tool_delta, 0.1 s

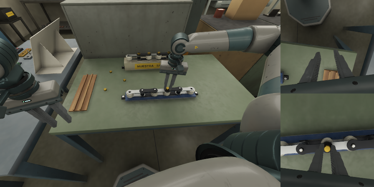R 164 462 451, 0 100 0, -99 0 16, 19. L -292 367 186, 0 100 0, -93 0 -36, 38. Camera 534, 0 75 66, 100 0 0

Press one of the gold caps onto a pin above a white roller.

R500501508500500500490 L499500500
